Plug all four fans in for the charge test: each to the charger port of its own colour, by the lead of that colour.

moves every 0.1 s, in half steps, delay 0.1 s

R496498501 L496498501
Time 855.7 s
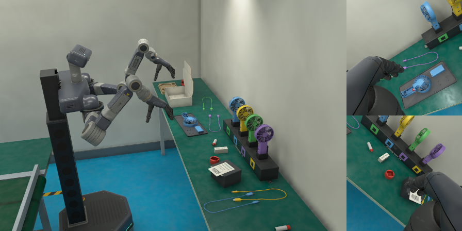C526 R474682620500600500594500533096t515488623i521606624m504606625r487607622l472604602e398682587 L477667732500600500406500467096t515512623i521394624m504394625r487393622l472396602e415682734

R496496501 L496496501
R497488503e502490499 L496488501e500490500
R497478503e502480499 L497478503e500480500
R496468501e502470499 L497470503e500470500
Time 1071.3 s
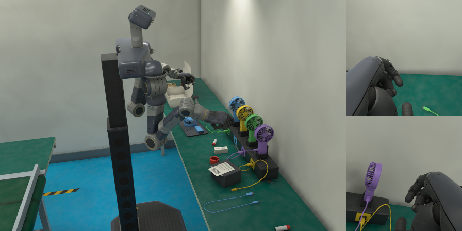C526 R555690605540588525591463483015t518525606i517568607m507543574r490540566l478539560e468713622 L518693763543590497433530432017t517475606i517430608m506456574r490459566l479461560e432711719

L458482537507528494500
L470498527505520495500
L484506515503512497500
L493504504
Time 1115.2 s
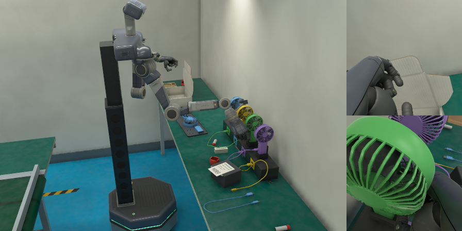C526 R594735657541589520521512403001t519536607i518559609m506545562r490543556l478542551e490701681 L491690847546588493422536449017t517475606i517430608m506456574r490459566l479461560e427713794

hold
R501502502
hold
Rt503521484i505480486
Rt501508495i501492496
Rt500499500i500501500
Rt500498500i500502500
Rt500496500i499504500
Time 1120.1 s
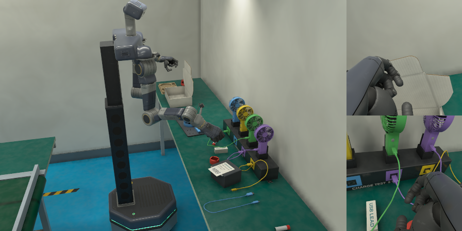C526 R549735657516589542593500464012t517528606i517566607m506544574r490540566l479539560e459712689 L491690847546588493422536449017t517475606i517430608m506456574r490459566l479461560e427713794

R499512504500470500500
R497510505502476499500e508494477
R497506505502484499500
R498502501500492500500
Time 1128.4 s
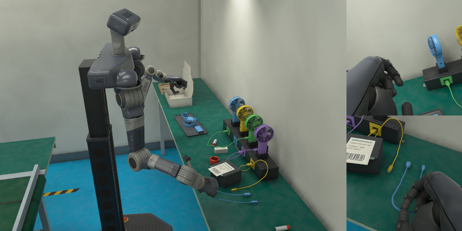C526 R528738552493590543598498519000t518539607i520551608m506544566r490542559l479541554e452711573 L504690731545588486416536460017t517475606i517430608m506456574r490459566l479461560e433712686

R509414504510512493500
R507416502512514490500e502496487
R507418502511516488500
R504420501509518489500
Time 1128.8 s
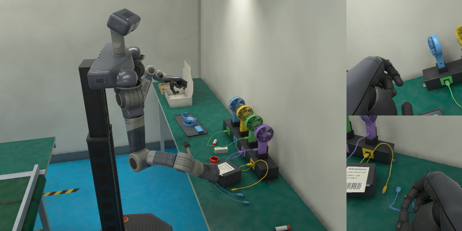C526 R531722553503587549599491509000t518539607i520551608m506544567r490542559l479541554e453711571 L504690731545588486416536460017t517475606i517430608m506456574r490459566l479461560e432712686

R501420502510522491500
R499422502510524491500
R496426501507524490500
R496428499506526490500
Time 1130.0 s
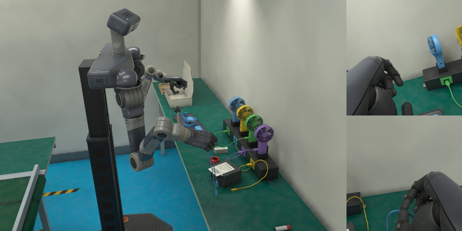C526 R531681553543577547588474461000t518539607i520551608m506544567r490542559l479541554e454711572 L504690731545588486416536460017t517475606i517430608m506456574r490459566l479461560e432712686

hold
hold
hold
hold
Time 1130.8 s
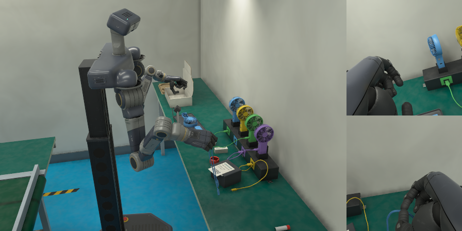C526 R531681553543577547588474461000t518538607i520551608m506544567r490542559l479541554e454711571 L504690731545588486416536460017t517475606i517430608m506456574r490459566l479461560e432712686

hold
hold
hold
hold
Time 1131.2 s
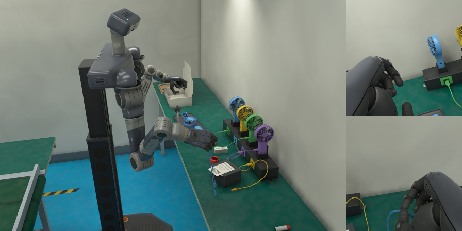C526 R531681553543577547588474461000t518538607i520551608m506544567r490542559l479541554e454711571 L504690731545588486416536460017t517475606i517430608m506456574r490459566l479461560e432712686

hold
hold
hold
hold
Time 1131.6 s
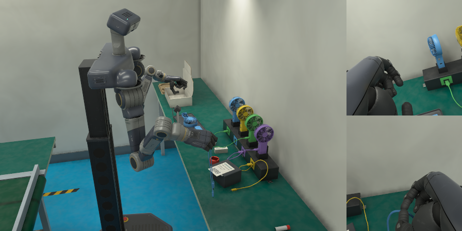C526 R531681553543577547588474461000t518538607i520551608m506544567r490542559l479541554e454711571 L504690731545588486416536460017t517475606i517430608m506456574r490459566l479461560e432712686

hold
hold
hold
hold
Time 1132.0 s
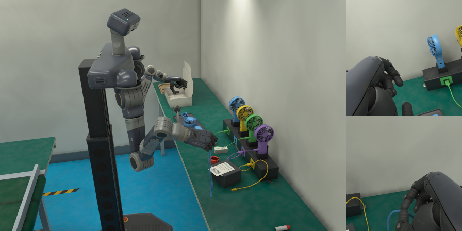C526 R531681553543577547588474461000t518538607i520551608m506544567r490542559l479541554e454711571 L504690731545588486416536460017t517475606i517430608m506456574r490459566l479461560e432712686

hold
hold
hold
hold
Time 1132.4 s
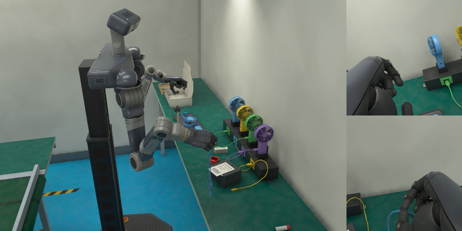C526 R531681553543577547588474461000t518538607i520551608m506544567r490542559l479541554e454711571 L504690731545588486416536460017t517475606i517430608m506456574r490459566l479461560e432712686

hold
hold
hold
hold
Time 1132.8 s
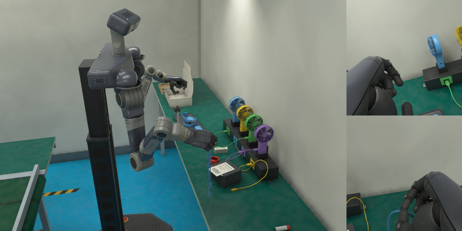C526 R531681553543577547588474461000t518538607i520551608m506544567r490542559l479541554e454711571 L504690731545588486416536460017t517475606i517430608m506456574r490459566l479461560e432712686

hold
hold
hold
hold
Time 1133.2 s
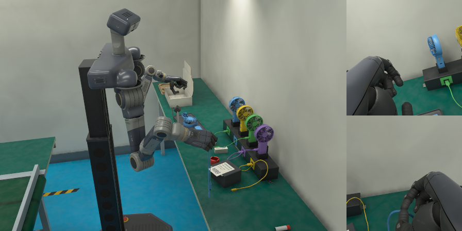C526 R531681553543577547588474461000t518538607i520551608m506544567r490542559l479541554e454711571 L504690731545588486416536460017t517475606i517430608m506456574r490459566l479461560e432712686

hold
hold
B500502500
B500507501
B500514502
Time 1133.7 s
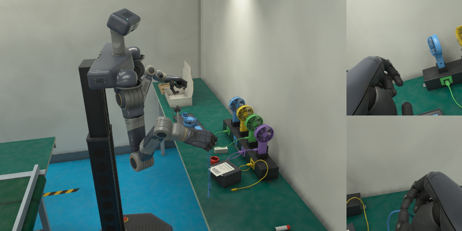C526 R531681553543577547588474461000t518538607i520551608m506544567r490542559l479541554e454711573 L504690731545589487416536460017t517475606i517430608m506456574r490459566l479461560e432712688

B500522503
B501529504
B501536506
B500542507
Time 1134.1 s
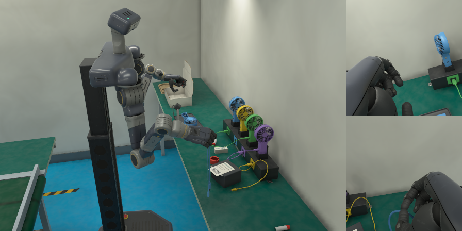C526 R531681562543577548589474462000t518538607i520551608m506544567r490542559l479541554e454711581 L502690740545589487416536460017t517475606i517430608m506456574r490459566l479461560e432712696

B500547507
B501552507
B501556508
B500560509
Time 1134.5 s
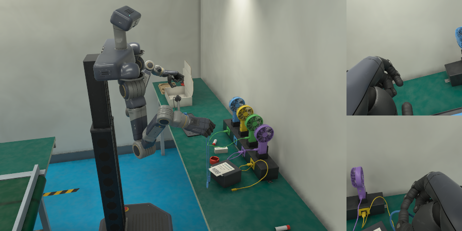C526 R532681588542577549590474464000t518538606i520551608m506544567r490542559l479541554e454711609 L499690765545588488417536458017t517475606i517430608m506456574r490459566l479461560e428712723

B500564510
B500567511
B501569511
B501570511
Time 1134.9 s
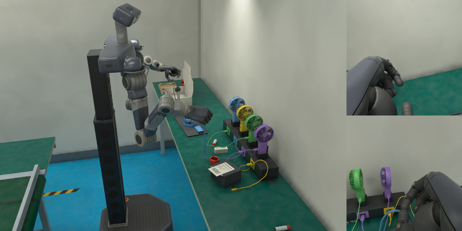C526 R532681616540577550591474467000t518538606i520551608m506544567r490542559l479541554e454711631 L494690792545589489418536455017t517475606i517430608m506456574r490459566l479461560e425712744

B500571510
B500570510
B501569510
B501567511
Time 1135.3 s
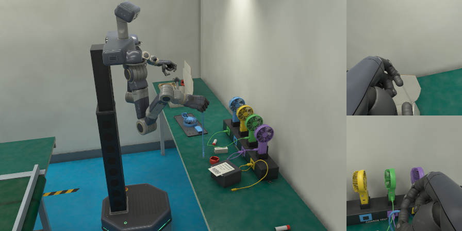C526 R531681651539577551592474470000t518538606i520551608m506544567r490542559l479541554e452711663 L487690826546588490420536453017t517475606i517430608m506456574r490459566l479461560e420712775

B500565510
B500561509
B500558508
B501553508
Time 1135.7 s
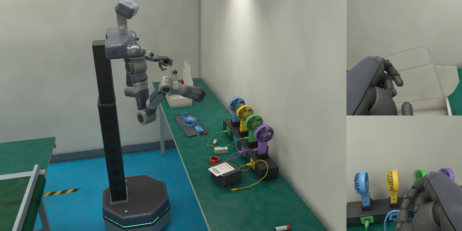C526 R528681683537577552593474472000t518538606i520551608m506544567r490542559l479541554e449711692 L479690857546588492421536450017t517475606i517430608m506456574r490459566l479461560e414712804

B501548508
B500543507
B500537505
B500530504
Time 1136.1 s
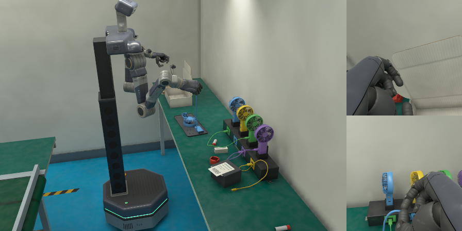C526 R526681708536577553593474475000t518538607i520551608m506544567r490542559l479541554e447711715 L473690880546588493422536448017t517475606i517430608m506456574r490459566l479461560e409712825

B500523504
B500516503
B501509501
hold
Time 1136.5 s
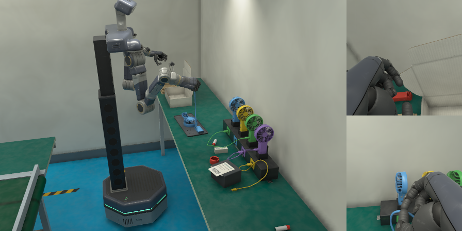C526 R524681720535577553593474476000t518538607i520551608m506544567r490542559l479541554e445711726 L469690891546588493423536448017t517475606i517430608m506456574r490459566l479461560e406712836

hold
hold
hold
hold
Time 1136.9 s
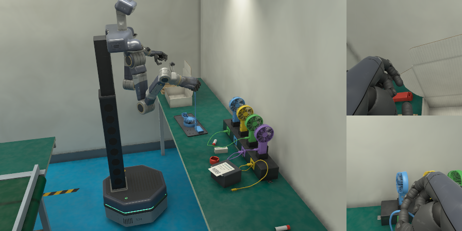C526 R525681720535577553593474476000t518538607i520551608m506544567r490542559l479541554e446711726 L470690891546588494423536448017t517475606i517430608m506456574r490459566l479461560e406712837

hold
hold
hold
hold
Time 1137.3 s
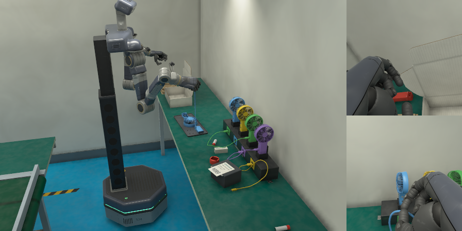C526 R525681720535577553593474476000t518538607i520551608m506544567r490542559l479541554e446711726 L470690892546588494423536448017t517475606i517430608m506456574r490459566l479461560e406712837

hold
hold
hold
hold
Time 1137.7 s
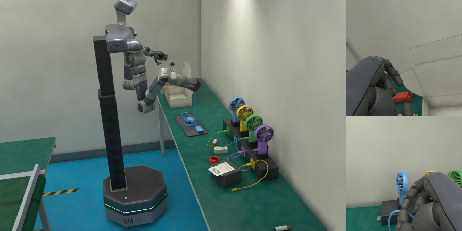C526 R525681720535577553593474476000t518538607i520551608m506544567r490542559l479541554e446711726 L470690891546588494423536448017t517475606i517430608m506456574r490459566l479461560e406712837

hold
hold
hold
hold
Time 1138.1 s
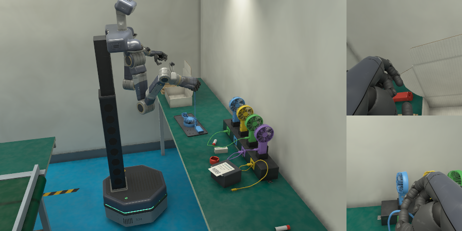C526 R525681720535577553593474476000t518538607i520551608m506544567r490542559l479541554e446711726 L470690891546588494423536448017t517475606i517430608m506456574r490459566l479461560e406712837

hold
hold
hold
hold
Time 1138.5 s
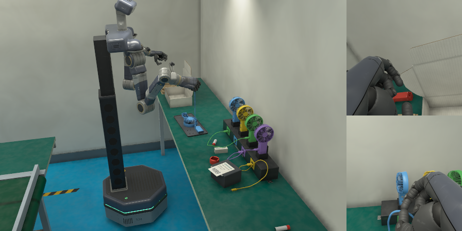C526 R525681720535577553593474476000t518538607i520551608m506544567r490542559l479541554e446711726 L470690891546588494423536448017t517475606i517430608m506456574r490459566l479461560e406712837

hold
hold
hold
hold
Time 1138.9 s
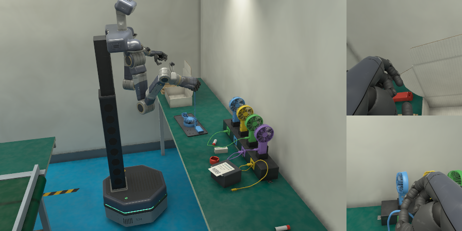C526 R525681720535577553593474476000t518538607i520551608m506544567r490542559l479541554e446711726 L470690891546588494423536448017t517475606i517430608m506456574r490459566l479461560e406712837

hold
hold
R493502496501508504500
R487506491502516508500
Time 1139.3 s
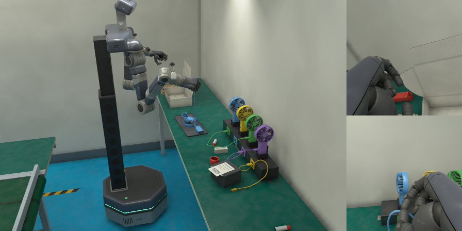C526 R525681720535577553593474475000t518538606i520551608m506544567r490542559l479541554e446711726 L470690891546588494423536448017t517475606i517430608m506456574r490459566l479461560e406712837

R482510488504522513500
R479512485506528515500
R479514483509530516500
R481516483509530516500
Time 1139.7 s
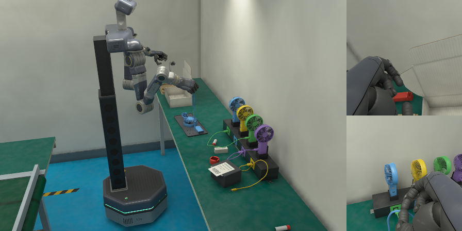C526 R521684717537578550589485457000t518538606i520551608m506544567r490542559l479541554e444711729 L470690891546588494423536448017t517475606i517430608m506456574r490459566l479461560e406712837

R481516483509532516500
R481518483509532516500
R480520481510530514500
R479522479510530512500
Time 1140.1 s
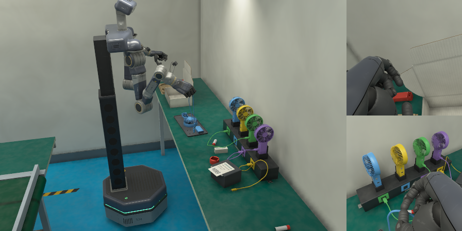C526 R517688713539580546577499436000t518538606i520551608m506544567r490542559l479541554e442712731 L470690891546588494423536448017t517475606i517430608m506456574r490459566l479461560e406712837

R481528476510530512500
R482536474510530512500
R487548468509526510500
R492556465506522507500
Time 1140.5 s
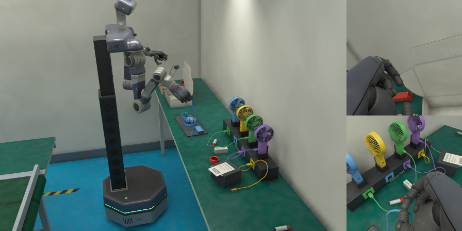C526 R514695707543580543560510421000t518538606i520551608m506544567r490542559l479541554e438712735 L470690891546588494423536448017t517475606i517430608m506456574r490459566l479461560e406712837

R497562459502516506500
R500562456497510505500
R506562455495508504500
R507560452495508504500t500504498
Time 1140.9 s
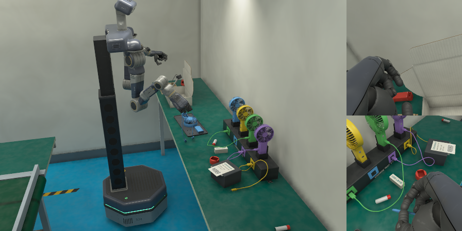C526 R514709698543581539551514415000t518538606i520551608m506544567r490542559l479541554e433713741 L470690892546588494423536448017t517475606i517430608m506456574r490459566l479461560e406712837

R509558452493506504500t500505498i501495497m500501499r499500499l500500499
R509556452493506504500t500506497m500501498r499500498l500501498
R510556449493506504500i501494496m500500497r500501497
R510556447493506504500t500507496i500493495m500500497r500501498
